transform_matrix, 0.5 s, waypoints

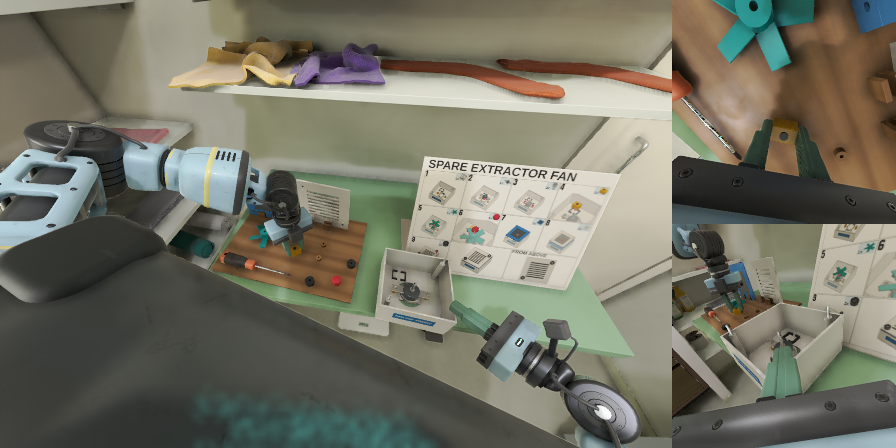R 388 -124 950, 47 85 -25, 87 -49 0, 0. L 414 298 891, -1 -1 -100, 84 -54 -1, 29. Base. Camera 115 33 1418, 61 27 -74, 41 -91 0
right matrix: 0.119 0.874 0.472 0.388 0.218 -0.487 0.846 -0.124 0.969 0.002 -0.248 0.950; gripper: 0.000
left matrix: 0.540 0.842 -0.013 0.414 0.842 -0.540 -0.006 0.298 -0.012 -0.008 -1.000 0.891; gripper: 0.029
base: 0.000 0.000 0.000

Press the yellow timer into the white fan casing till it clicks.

right matrix: 0.127 0.873 0.471 0.388 0.228 -0.488 0.843 -0.125 0.965 0.000 -0.261 0.946
left matrix: 0.543 0.839 -0.013 0.415 0.839 -0.543 -0.005 0.296 -0.011 -0.008 -1.000 0.910; gripper: 0.001
